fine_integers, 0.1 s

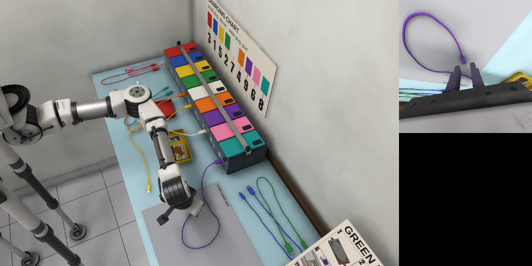R 585 -413 848, 26 14 -96, -43 90 1, 23. Base. Camera 368 -815 1799, 34 53 -78, 84 -55 -1
58520,-41294,84797,-6220,27817,1149,2290,0,0,0

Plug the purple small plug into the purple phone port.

58678,-41395,83995,-6102,27781,1040,2290,-1,-2,0
